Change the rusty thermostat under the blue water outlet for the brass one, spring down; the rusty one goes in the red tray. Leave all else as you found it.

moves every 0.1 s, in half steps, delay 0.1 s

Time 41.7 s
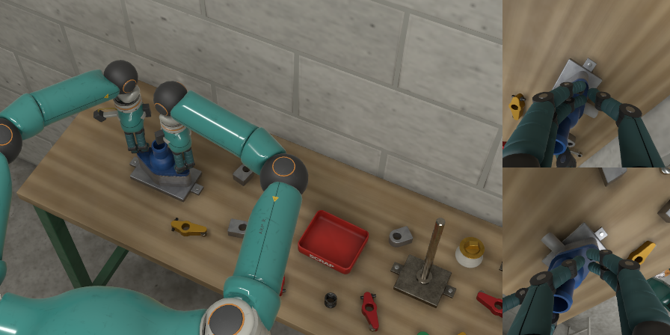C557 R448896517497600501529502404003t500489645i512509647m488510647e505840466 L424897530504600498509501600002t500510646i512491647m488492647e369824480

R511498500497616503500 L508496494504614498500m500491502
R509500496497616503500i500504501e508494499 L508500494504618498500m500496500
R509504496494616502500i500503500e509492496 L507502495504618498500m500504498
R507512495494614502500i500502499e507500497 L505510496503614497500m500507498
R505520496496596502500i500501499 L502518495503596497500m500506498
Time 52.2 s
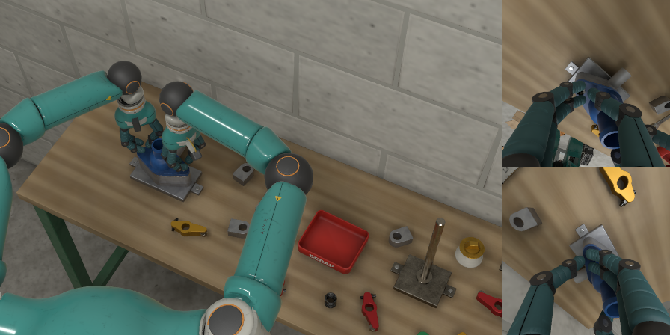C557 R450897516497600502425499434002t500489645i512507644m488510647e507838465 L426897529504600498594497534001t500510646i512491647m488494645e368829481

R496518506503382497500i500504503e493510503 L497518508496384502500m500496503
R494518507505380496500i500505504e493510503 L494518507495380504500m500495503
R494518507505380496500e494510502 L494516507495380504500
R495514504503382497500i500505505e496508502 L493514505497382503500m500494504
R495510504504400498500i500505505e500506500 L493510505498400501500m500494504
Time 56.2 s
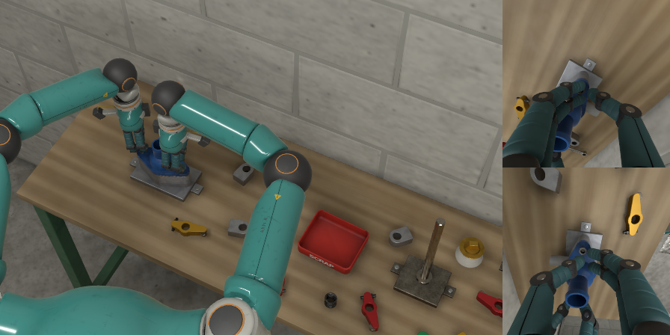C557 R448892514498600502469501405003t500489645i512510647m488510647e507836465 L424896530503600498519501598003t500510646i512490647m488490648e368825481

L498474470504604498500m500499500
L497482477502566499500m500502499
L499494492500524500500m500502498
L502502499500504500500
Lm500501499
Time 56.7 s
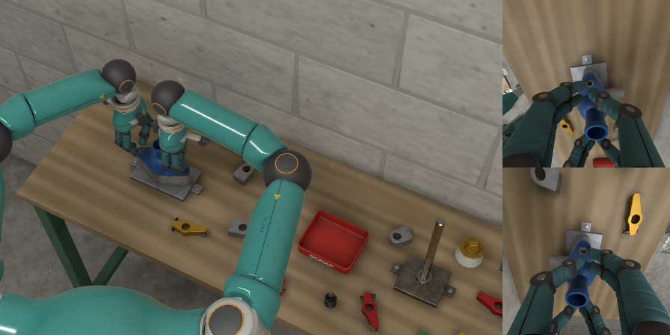C557 R448892514498600502469501405003t500489645i512510647m488510647e507836465 L424892526503600498565499576003t500510646i512490647m488490647e364823480

hold
L501502502500506500500
L506514515502546499500
L512526523502590499500
L513528514501610497500
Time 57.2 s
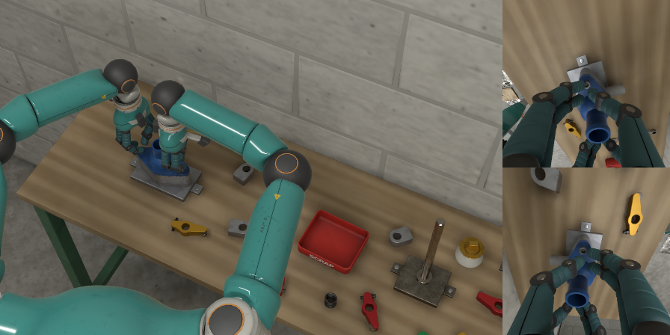C557 R448892514498600502469501405003t500489645i512510647m488510647e507836465 L425895528503600498587498550003t500510646i512490647m488490647e367827481

L507524501503598497500e506516504
R500500500 L500518500502520499500
L497518503499436503500
L496518506496394502500m500497503
L497516508496382502500m500496504
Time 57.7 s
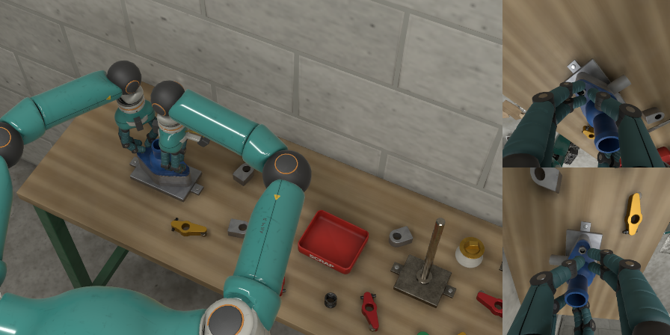C557 R448892514498600502469501405003t500489645i512510647m488510647e507836465 L425897529503600498585498553002t500510646i512491647m488493644e368828481

L494516507497380503500m500495504
L493516505497380503500m500495504
L493514503496384502500m500495504
L494510501496402502500
L498502501501480502500m500495504
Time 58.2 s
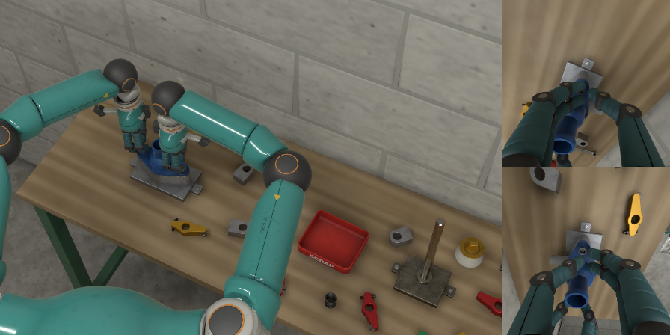C557 R448892514498600502469501405003t500489645i512510647m488510647e507836466 L424896530504600498498502600003t500510646i512491647m488491646e367826481

L504492500503562501500e504496498
L502482484504602498500e491488499
L498474470504606498500
L497482477502568499500m500502498
L499496492500524500500m500503498
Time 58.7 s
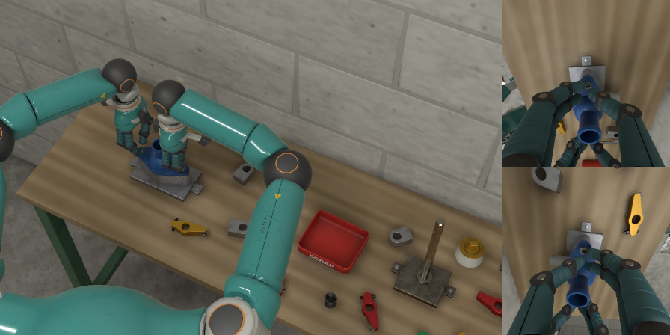C557 R448892514498600502469501405003t500489645i512510647m488510647e507836465 L424892526503600499563499577004t500510646i512491647m488488649e364823480

Lm500503498
hold
hold
R506510504497540499500t500495500i500504500m500504500 L502510506502542499500t500504500i500496500m500497500
R512520508496580500500i500505500m500505500 L504520514503584501500t500505500i500495500m500495500
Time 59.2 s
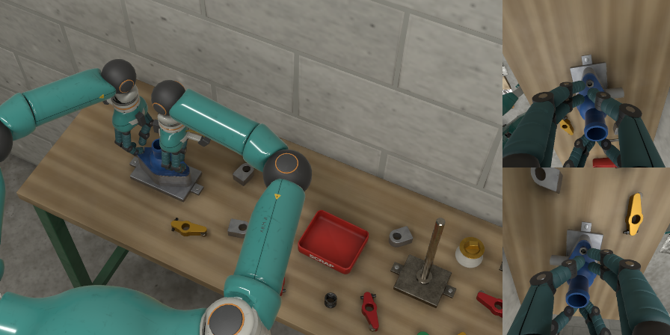C557 R448893514498600502458501409005t500488645i512510647m488510647e507836466 L424893526503600499574499568004t500511646i512490647m488490647e364824480

R512524508495594498500i500504500m500504500 L505524511503600503500
R509520505497588497500e494502502 L509518505503594503500
R503518503499556498500e496500502 L504518500503560501500
R501516502500520500500 L502516499501522502500
R500514500 L500514500
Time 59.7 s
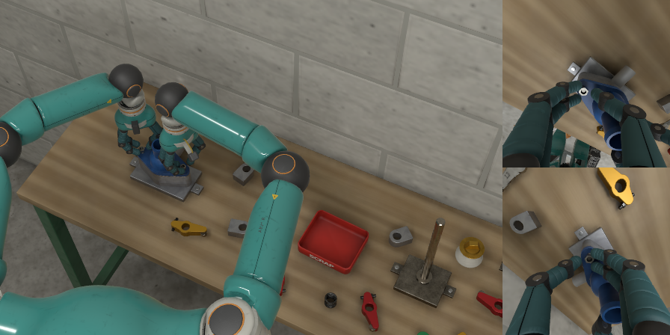C557 R450898515500600500414500450013t500485645i512514647m488514647e506838466 L425898528500600500600500510013t500515646i512486647m488485647e367829481

R500510500500500500500 L500512500
R500506500
hold
hold
Rt500504500m500495500 Lt500495500i500506500m500506500
hold
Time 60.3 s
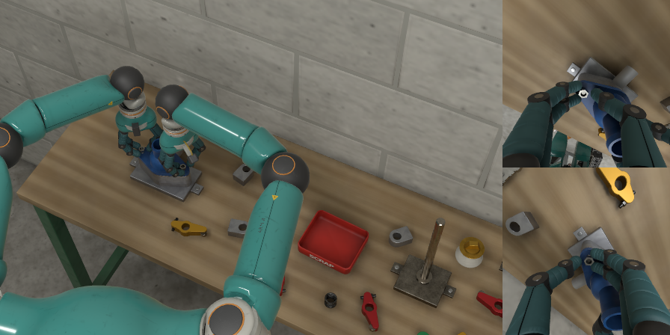C557 R450899515500600500414500450011t500485645i512514646m488513646e506839466 L425899528500600500600500510011t500514646i512486647m488486647e367830482

Rt500504500 Lt500495500i500501500m500506500
Rt500504500m500502500 Lt500499499i500502499m500502499
Rt500501500i500499500m500499500 Lt500496498i500504498m500503498
Rt500504498i500496499m500496499 Lt500493497i500507497m500506497
Rt500506497i500493498m500493498 Lt500491496i500507497m500508497
Rt500507497 Li500505498
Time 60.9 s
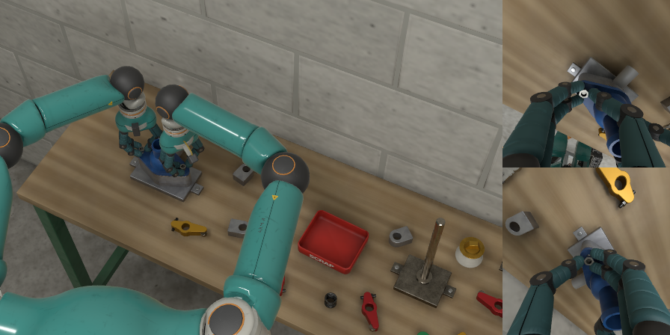C557 R450899515500600500414500450006t500489645i512513646m488511646e506839466 L425899528500600500600500510003t500510645i512491646m488490646e367830482

R502502499500482500500t500507497i500494498m500493498 L500502500500482500500t500493497i500504499
R501502502499450498500t500507497 L499502503500448500500
R501502502499422498500t500507497 L499502503500418500500e504490498
R498502501500402500500 L499502503500398500500
R498502501502394499500e500500500 L497502503500388500500
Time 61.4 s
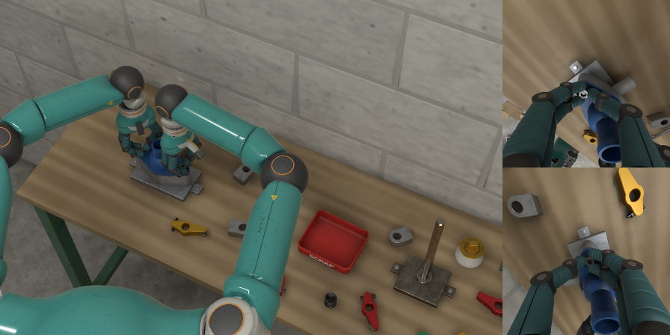C557 R450899516500600500443500418001t500491644i512511646m488508646e505840466 L425899528500600500586500552002t500510645i512492646m488491646e368828481

R498500501502390499500 L497502503500386500500
R497500499500392500500 L496502502503390501500
R499502498499398498500t500507497i500492497m500501500e498500501 L498500501501396502500
R502500499502424499500 L498500501500422500500
R504496500500464500500i500494498m500501500 L498496501500464500500
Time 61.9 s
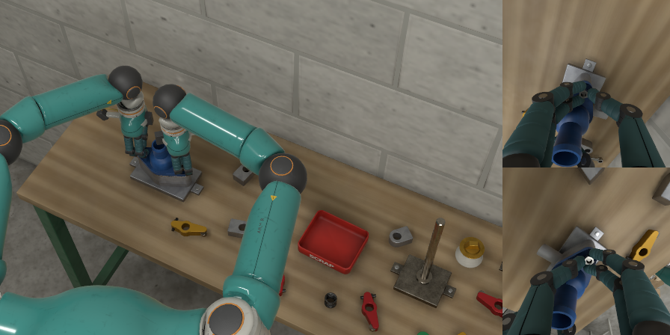C557 R448899516500600500535500406000t500491644i512512646m488503644e505840466 L424899528500600500502500600002t500510645i512492646m488491646e368826481

R504492500 L500492500500490500500
R504486500 L500486500
R504482500 L500482500
R504484498 L502484499m500508497
R503490501t500501500i500499500m500501501 L500492500i500503499m500504499
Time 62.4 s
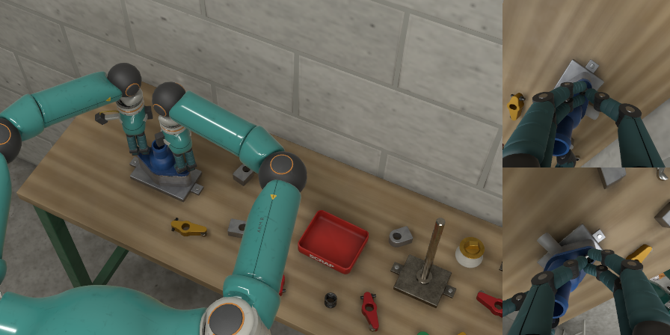C557 R449897516500600500544500410000t500495643i512508644m488504644e505838466 L424896528500600500493500600000t500505643i512493645m488493645e368824480

Rt500502499i500499500 Lt500498500i500503499m500503499
Rt500498502i500502502m500501502 Li500503499
Rt500500502i500500502m500499502 Lt500501503i500502502m500501502
Ri500499502 Lt500503502i500499501m500499501
R500500500i500497501 Lt500498499i500502499m500503499
Ri500499500 Lt500497499i500503499m500504499
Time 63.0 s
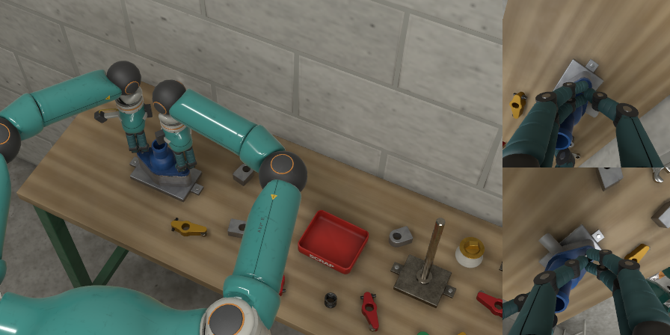C557 R449896516500600500543500410000t500494645i512508647m488505647e505838466 L424895528500600500493500600000t500506645i512495646m488495646e368824480

Rt500504498i500497498m500496498 Lt500494498i500505498m500506498
Rt500508497i500495497m500494497 Lt500499500i500502500m500502500
R500500500500502500500t500508497i500495498m500493497 L500500500500502500500i500501500
R499496498500520500500t500504498i500498499m500497498 L501496497500520500500t500502500i500499500m500499500
R498492496501542502500t500495500i500504501m500505500 L499494494499542498500t500506501i500494500m500494500
R495488493500568504500t500489501i500509501m500510500 L498490490498568496500t500509501i500491500m500490500
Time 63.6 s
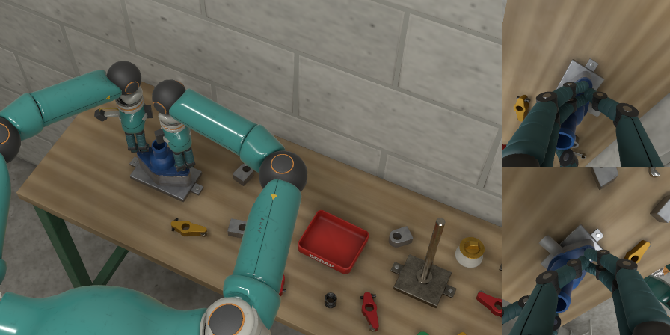C557 R449895515500600500529500404000t500495645i512506646m488505646e505838466 L424895528501600500509500600000t500507645i512494646m488495646e367824480

R494486492500586504500t500489501m500510501 L500486489500586496500t500508500i500491500
R496488491500580504500e509488496 L502486490500580496500t500505500
R498490494501560502500i500503500m500503500 L501490491498560496500
R499496498501534502500 L499496494499534498500
R499500498 L499500498500512500500
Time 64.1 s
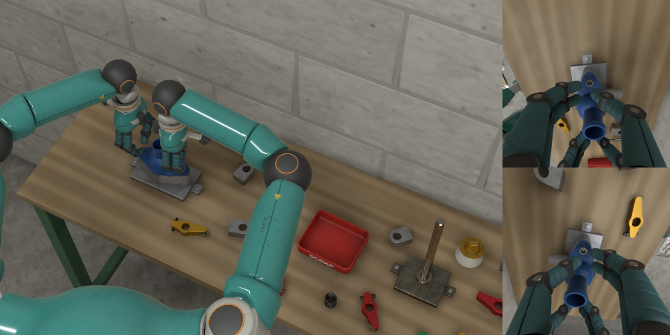C557 R448892514497600502469501405013t500485646i512514646m488514647e507836465 L424892525503600498564499577012t500515645i512485646m488486647e364824480

L501500502500502500500
hold
hold
R507510506497540499500 L501510506503542501500
R511520511495580498500 L502520514503584503500
